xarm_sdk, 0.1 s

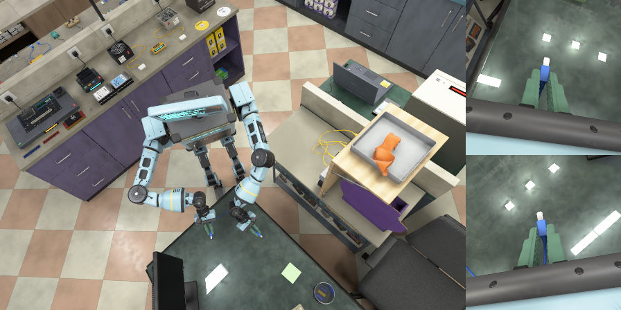R 578 -171 130, 67 -7 -74, -12 -99 -1, 12. L 655 68 60, 59 32 -74, 48 -88 1, 12. Base. Camera 1005 53 1677, -47 2 -88, 32 94 -14
right.set_servo_cartesian([577.7, -171.1, 130.2, -179.3, -42.0, -7.1])
right.set_gripper_position(93)
left.set_servo_cartesian([655.3, 67.7, 60.4, 179.5, -42.4, 29.1])
left.set_gripper_position(93)
base.move(0.0, 0.0, 0.0)

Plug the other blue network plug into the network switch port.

right.set_servo_cartesian([566.2, -164.5, 175.4, -179.3, -42.0, -4.6])
right.set_gripper_position(0)
left.set_servo_cartesian([639.7, 74.7, 105.5, 179.5, -42.4, 24.8])
left.set_gripper_position(0)
